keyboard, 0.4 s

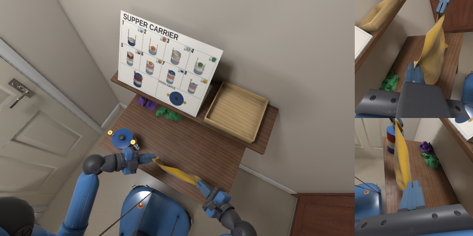R 108 748 32, -46 58 67, 52 -44 74, 2. L -93 737 137, 85 48 21, -14 59 -80, 2. Base. Camera 1037, 2 92 40, 100 -2 0

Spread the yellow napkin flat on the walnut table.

R> d3 f15 s15 k2 q1 j1 x2 L> a8 r1 s8 k6 e4 l1 x2
